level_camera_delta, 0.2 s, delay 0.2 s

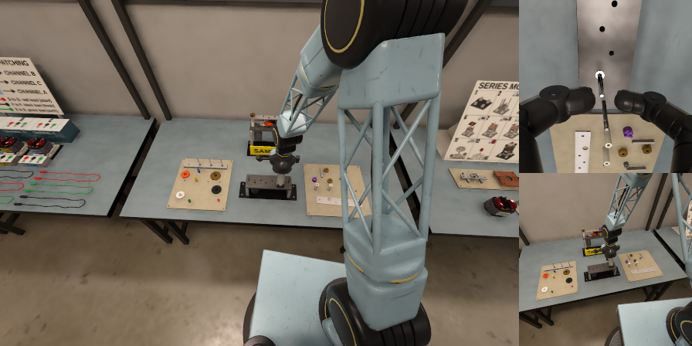R 87 783 525, -1 100 7, 5 -7 100, 18, tips 0 -22 157, 30 116 165, 0 19 159, -30 116 164. Base. Camera 1791, 0 82 57, 100 0 0

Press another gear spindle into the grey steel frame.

R426479530500500500497t500502500i500509493m500499501r500509492
